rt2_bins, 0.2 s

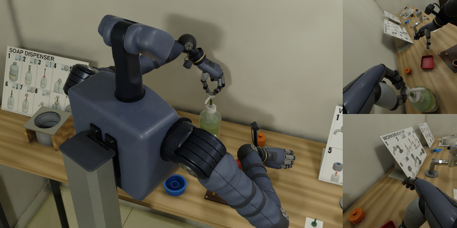R 592 -172 976, 59 39 -71, 56 -83 0, 96, tips 16 -23 117, 21 117 117, 4 117 119, -13 118 115, -28 113 96. L 600 137 1119, 0 0 -100, -52 85 0, 14, tips 15 -32 124, 24 -61 125, 6 -62 125, -10 -41 66, -21 -39 59. Base. Camera -577 -716 2201, 57 52 -64, 67 -74 -1

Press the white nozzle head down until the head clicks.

0 128 128 128 128 128 128 0 128 128 128 128 128 128 128 128 128 128 128 128 128 128 128 128 128 126 128 128 128 237 128 121 126 128 131 127 127 130 127 128 128 128 128 128 128 128 128 128
